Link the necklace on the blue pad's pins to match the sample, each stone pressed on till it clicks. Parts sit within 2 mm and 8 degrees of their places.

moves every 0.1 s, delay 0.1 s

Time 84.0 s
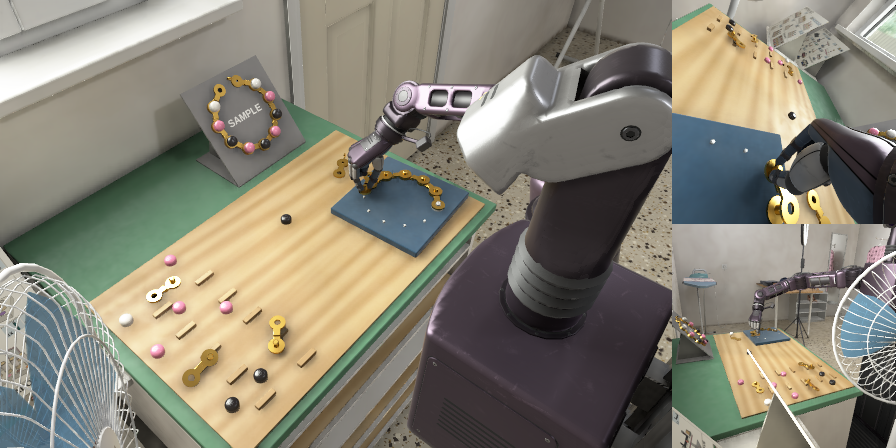C546 R516686460499600501403500474001t513529604i514548606m505537557r492534551l482534546e582619424

R500504498
R499505499500501500500
R500506499
R500506499t502504499
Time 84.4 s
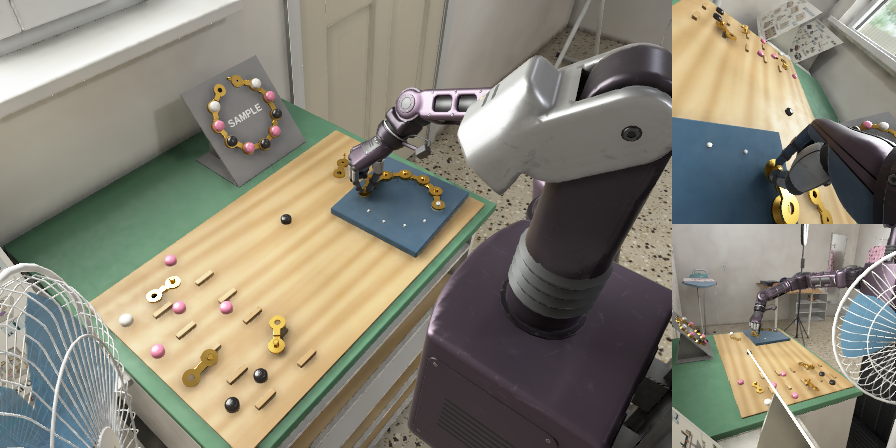C546 R516688460499600502402499479001t513529604i514548606m505537557r492534551l482534546e582620424

R500506499
R500505499
R500504499
R500502499
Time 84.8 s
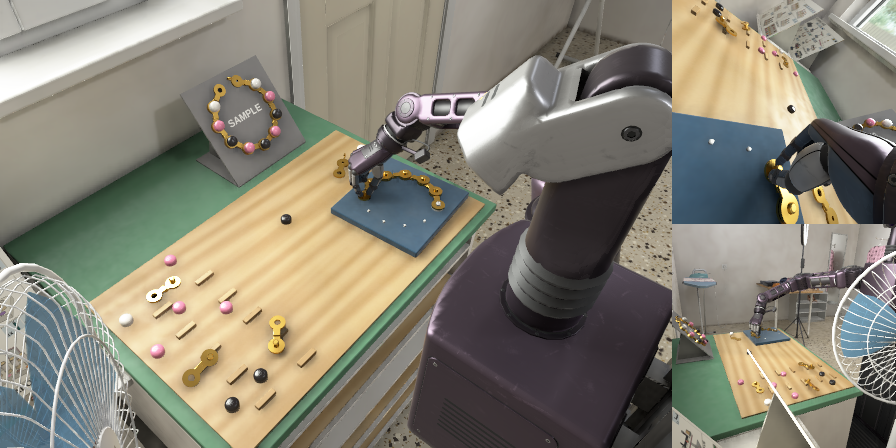C546 R516690460499600502402499479001t514529604i514547606m505537557r492534551l482534546e582620424

Rt500505499
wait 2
Rt500502499i500498499
R500498499t500499500i500499500
R500494499t500498500i500502500
R499489499t500496500i500504500
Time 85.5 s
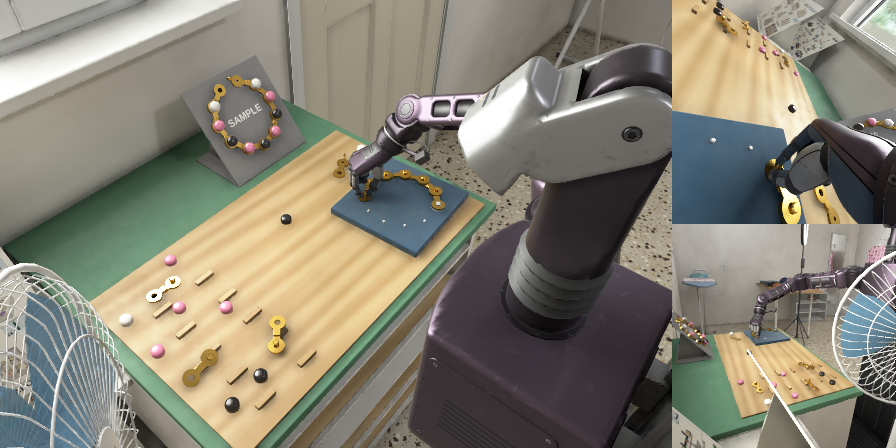C546 R516690460499600502402499479002t514528604i514548606m505537557r492534551l482534546e582620424

R497484495t500495500i499507500m500500501r500500501l500500501
R495484488500499500500t499497500m500499503r500500502l500499502
R490488476500497500500i499503500m500499503r500499503l500499502
R485495465500496500500m500499503l500499502e506492499
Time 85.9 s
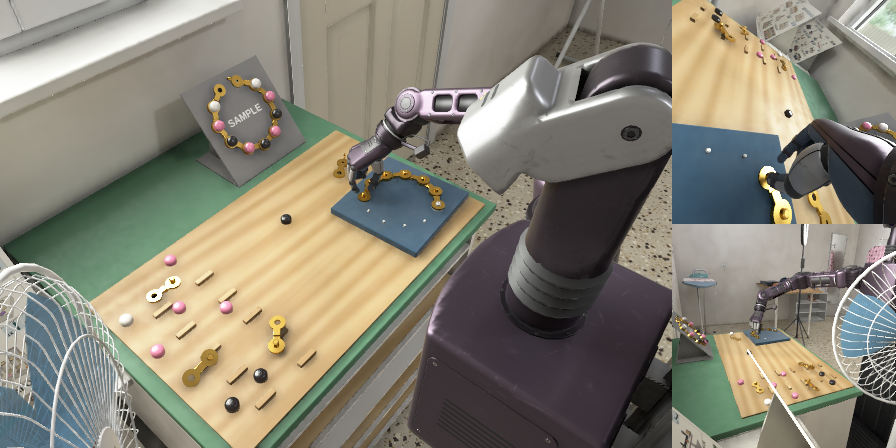C546 R515686458499600502402499478009t514524604i513554606m505537558r492534552l482534547e584618424

R479498454500495500500m500500502r500500502e503493500
R476500446500494500500l500500501e499494501
R475500442499494499500m500501501r500500501l501500501
R474499441499494499500r500500501
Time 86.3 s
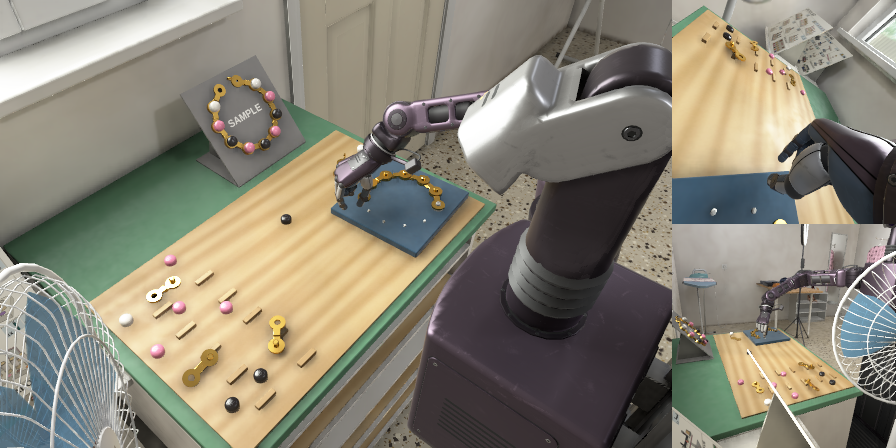C546 R507685439499600502404500471009t513524604i513555606m505536561r492534555l482533549e584615424

R474499442499494500500l500500501
R473500441500493500500
R474500441499493500500e474497505
R474500441499494500500
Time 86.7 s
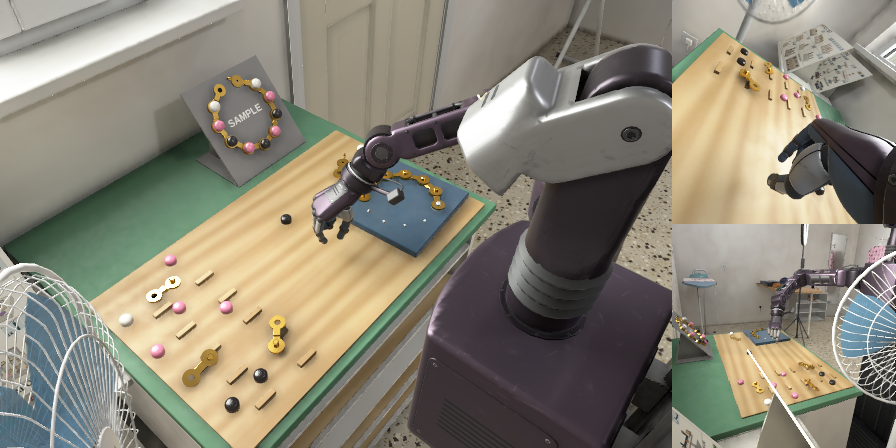C546 R498685419499600502407500464009t513524604i513555606m505537562r492534555l482533550e580615425

R474499441499494500500
R474500441500494500500
R474500441499494500500
R475501442499494500500
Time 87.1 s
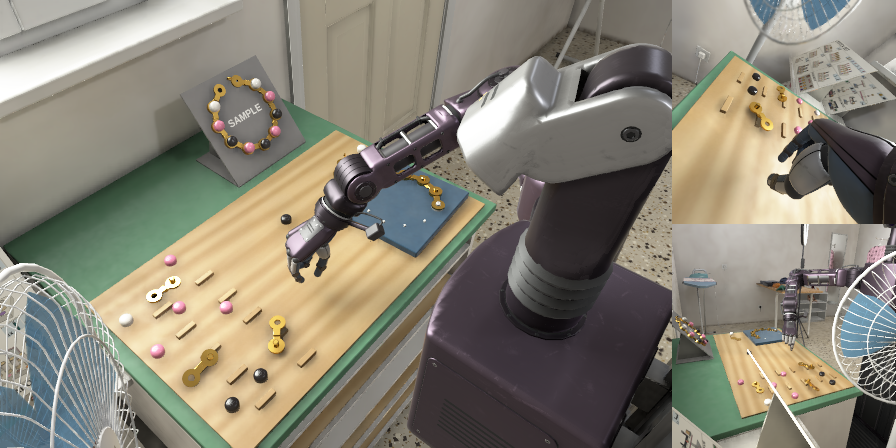C546 R486685394500600501411500455009t513524604i513555606m505537562r492534555l482533550e562616426

R477503447499494500500
R480505454500495500500e461512492
R485507467500497500500
R491507478500498500500
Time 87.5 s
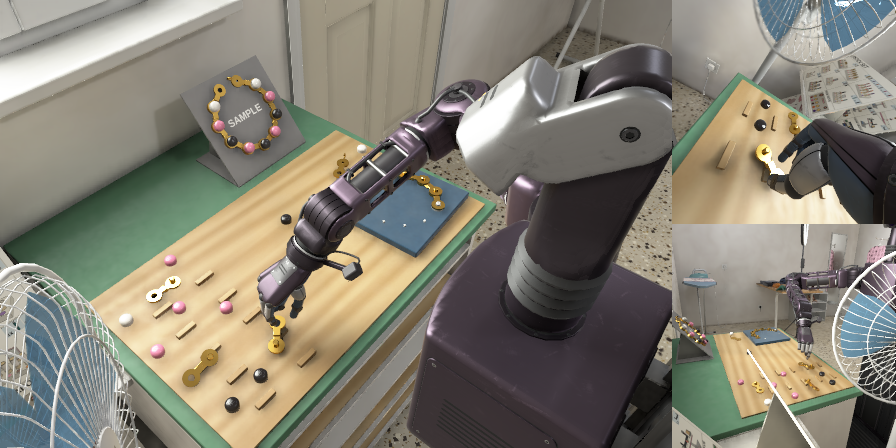C546 R479686376500600501414500449009t513524604i513555606m505537562r492534555l482533550e549620424

R496508489
R499507496
R500505499
R500503499
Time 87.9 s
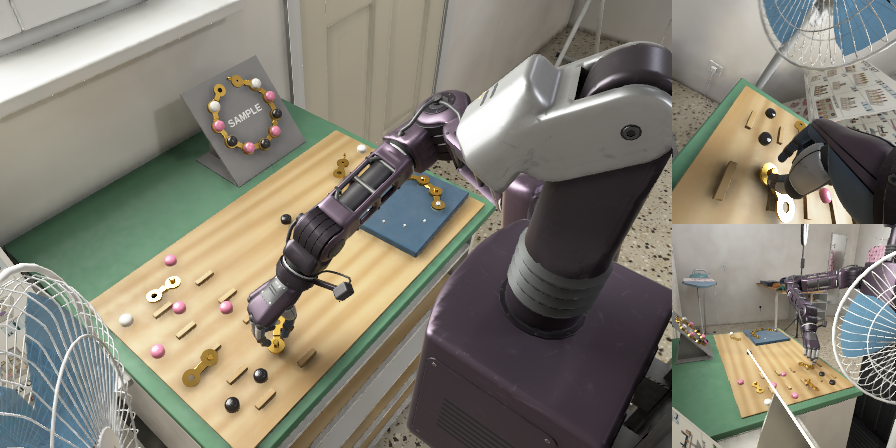C546 R476689370500600500415500448009t513524604i513555606m505537562r492534555l482533550e544623422

hold
hold
hold
R499502501
R499505502
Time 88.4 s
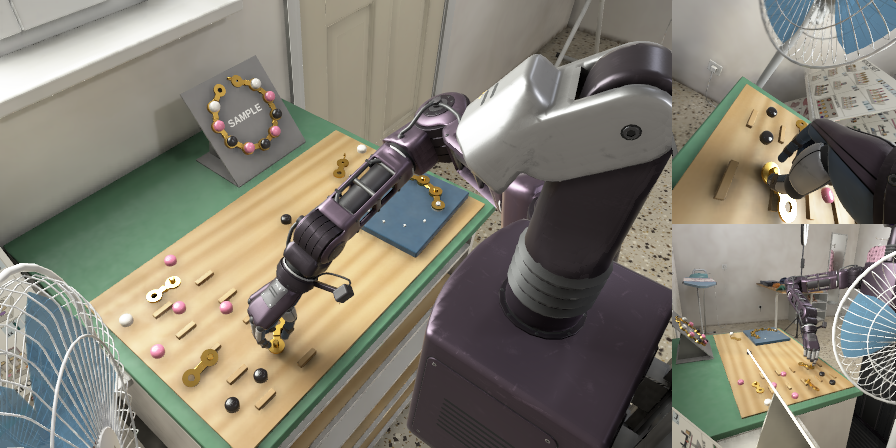C546 R476690370500600500415500448009t513524604i513555606m505537562r492534555l482533550e544624422

R499507501
R499507500t500505500i501494500
R500505499
R500503499t500505500i501493500
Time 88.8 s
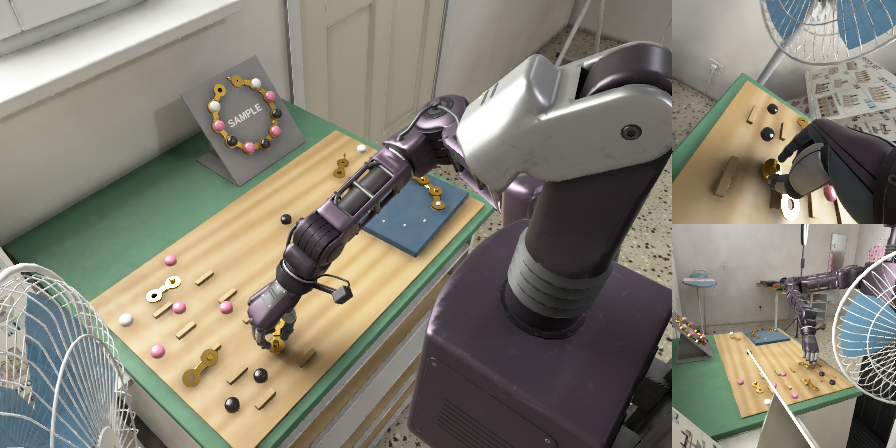C546 R476692371500600500415500448008t513525604i513554606m505537562r492534555l482533550e544625422

Rt499504500i500494500
Rt500501500
Rt501505498i501494497
Rt501510497i502491496m500500498r500500498l501500498
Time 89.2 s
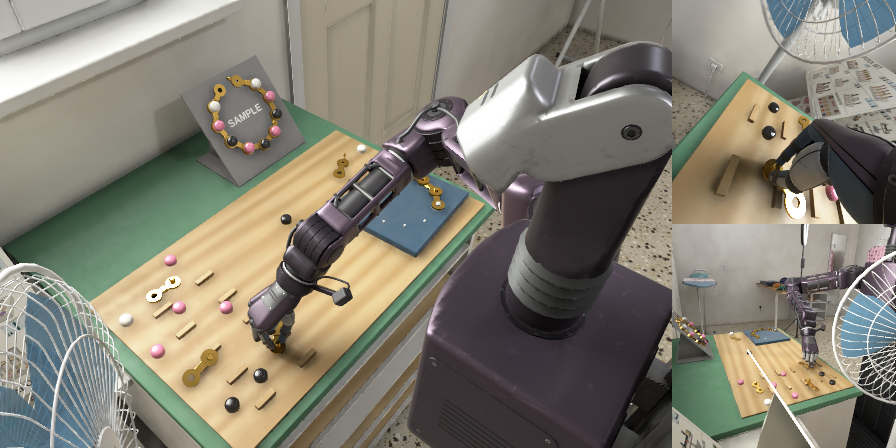C546 R476693371500600500415500448002t513528605i513547606m505537562r492534555l482533550e544625422

Rt501512496i502491496m500500497
Rt501512496i502490496r500500497
R500499499m500500497l501500498
R500494499t501510497i501489496r500500498
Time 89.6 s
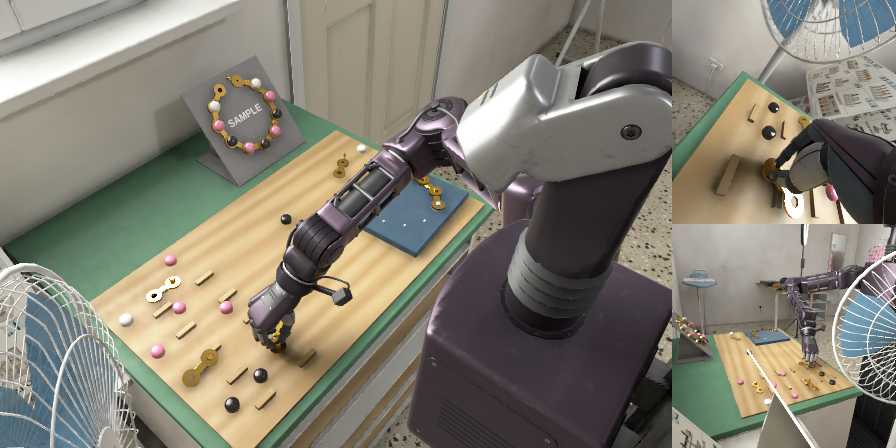C546 R476693371500600500415500448000t513530604i514547606m505537559r492534553l482533548e544625422

R501487499m500500497r500500498l500500498
R502480503499500500500
R505477508m500500497r500500498l500500498
R510483519
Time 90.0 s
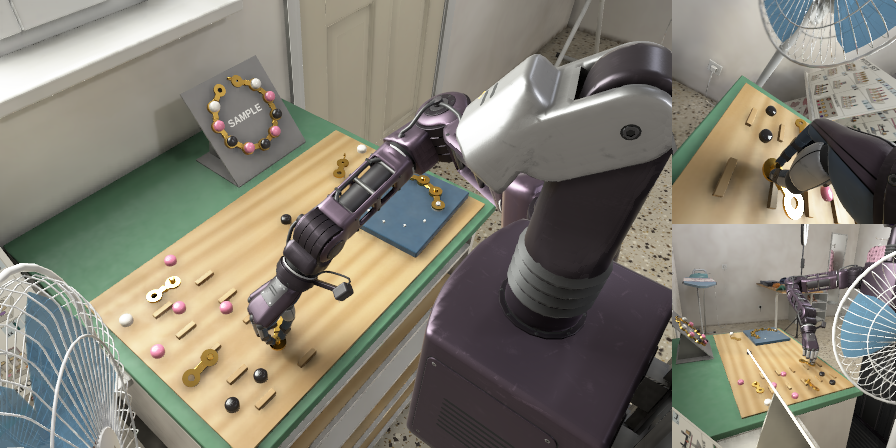C546 R476689371500600500415500448000t513530604i513547605m506537556r492534551l482533546e545623423

R516491529500499499500m500500498r500500498l500501498
R521497539499499499500
R525499546499499499500
R527500549499499499500m500501499r499501499l500501499
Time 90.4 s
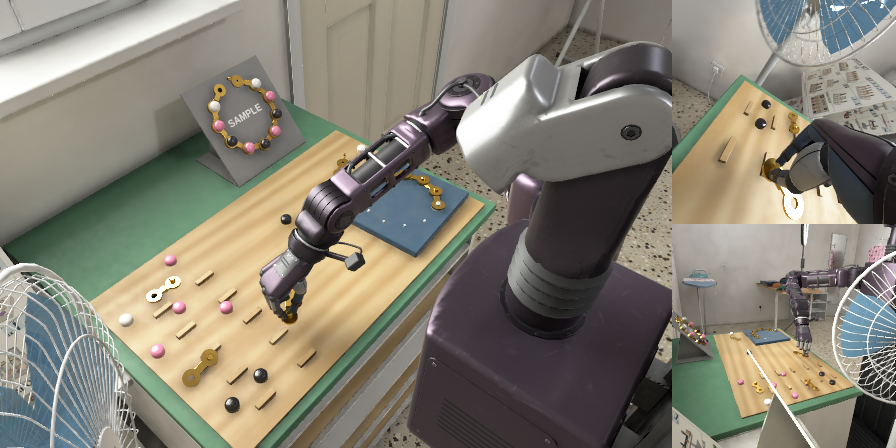C546 R482684382501600499415500447000t513530604i513547605m506537554r492534549l482534544e555616426

R527500549499498498500
R527500549499498498500e533499499
R527500550499498498500e530499498
R527500550499498499500r500501499l500501500
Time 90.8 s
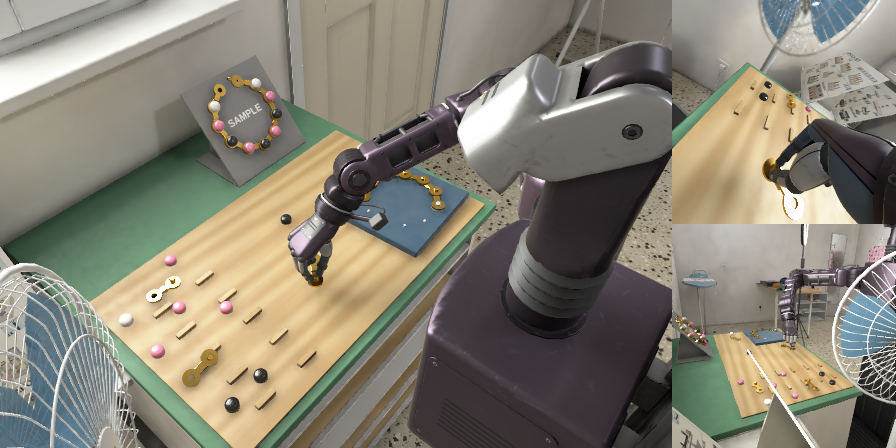C546 R494684404503600497416501445000t513530604i513547605m506538553r491534548l482534543e573615426

R527500549499498499500
R527500549499498499500
R527500549499498498500
R527500549
